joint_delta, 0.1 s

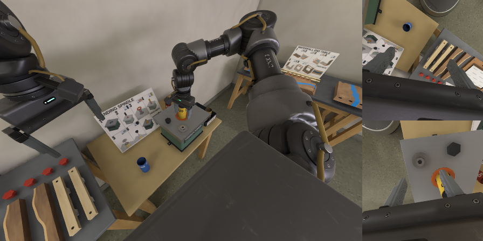R joints 115 49 -121 119 -72 8 -126, 455 -348 325, 1 0 -100, 97 23 1, 68. L joints 151 2 -122 110 -40 48 -132, 403 30 544, 0 0 -100, -42 91 0, 110. Torso joints 810. Base. Camera 110 -50 784, 51 -43 -75, -64 -77 0

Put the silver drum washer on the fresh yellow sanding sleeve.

R453497484496535455499500 B500500500
